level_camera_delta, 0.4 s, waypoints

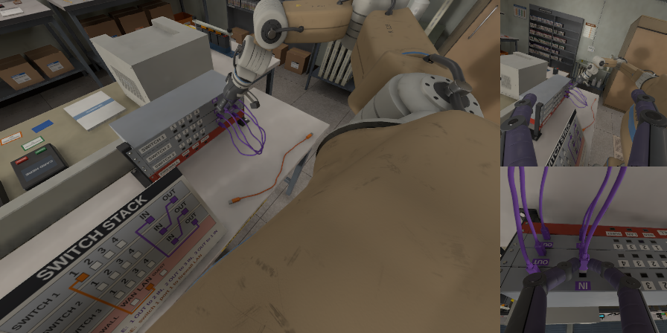R -87 407 526, -42 86 28, -62 -5 -78, 7, tips 0 -12 145, 0 12 146. L -347 90 -15, 47 7 88, 85 -30 -44, 126, tips 0 75 146, 0 -74 147. Base. Head -50 56. Camera 1415, 0 83 56, 100 0 0

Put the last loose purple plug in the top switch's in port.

R498500501500500500493t500512495i500479490 L500500500500500500500 B501500500
